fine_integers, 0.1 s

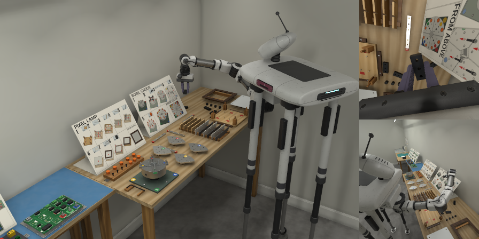R 716 299 1043, 0 -1 -100, 63 78 -1, 24. Base. Camera -1501 1431 2063, 80 -39 -45, -45 -89 -2
71550,29931,104323,-10482,-29601,104,2366,0,0,0

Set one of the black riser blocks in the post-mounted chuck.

67578,34029,104377,-10759,-29514,94,0,-15,1,0
